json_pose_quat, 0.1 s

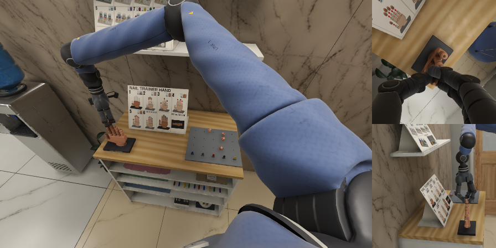R 844 80 204, -6 2 -100, -100 1 6, 0, tips 0 -13 175, 15 -3 172, -15 17 178. Head -26 43. Camera 131 -39 745, 65 -32 -69, -43 -90 0
{"arm": {"position": [0.844, 0.080, 0.204], "rotation": [0.014, 0.703, -0.711, -0.029], "gripper": 0.000, "thumb": [0.000, -0.013, 0.175], "index": [0.015, -0.003, 0.172], "middle": [-0.015, 0.017, 0.178]}, "head": [-0.450, 0.756]}

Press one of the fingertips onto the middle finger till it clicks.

{"arm": {"position": [0.844, 0.080, 0.193], "rotation": [0.015, 0.703, -0.711, -0.029], "thumb": [0.000, 0.007, 0.166], "index": [0.015, -0.010, 0.168], "middle": [-0.015, -0.013, 0.163]}, "head": [-0.448, 0.756]}
